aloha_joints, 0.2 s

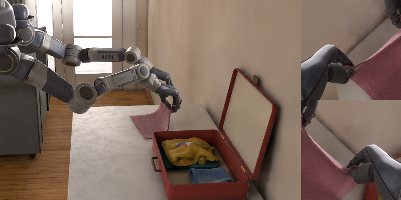R joints -4 62 -51 46 18 -50 33, 719 31 111, 21 4 -98, 95 21 21, 0, tips 7 47 121, 18 56 125, 4 62 128, -12 52 122, -27 53 109. L joints 33 62 -67 59 47 -44 10, 719 207 111, 20 -5 -98, -96 20 -21, 0, tips 12 -46 121, 18 -56 126, 4 -58 126, -12 -50 121, -28 -52 109. Torso joints 550. Base. Camera 366 -1838 858, 13 93 -35, 99 -13 2
[0.570, 1.084, -1.162, 1.023, 0.817, -0.774, 0.178, 0.00, 0.012, -0.046, 0.121, 0.018, -0.056, 0.126, 0.004, -0.058, 0.126, -0.012, -0.050, 0.121, -0.028, -0.052, 0.109, -0.062, 1.077, -0.892, 0.799, 0.321, -0.874, 0.584, 0.00, 0.007, 0.047, 0.121, 0.018, 0.056, 0.125, 0.004, 0.062, 0.128, -0.012, 0.052, 0.122, -0.027, 0.053, 0.109, 0.550, 0.000, 0.000, 0.000]

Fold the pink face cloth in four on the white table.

[0.575, 1.080, -1.163, 1.033, 0.808, -0.780, 0.187, 0.00, 0.019, -0.074, 0.106, 0.020, -0.036, 0.116, 0.005, -0.047, 0.120, -0.012, -0.050, 0.121, -0.028, -0.052, 0.109, -0.060, 1.074, -0.893, 0.800, 0.316, -0.876, 0.586, 0.00, 0.020, 0.074, 0.106, 0.020, 0.036, 0.116, 0.005, 0.046, 0.120, -0.012, 0.051, 0.122, -0.027, 0.053, 0.109, 0.550, 0.000, 0.000, 0.000]
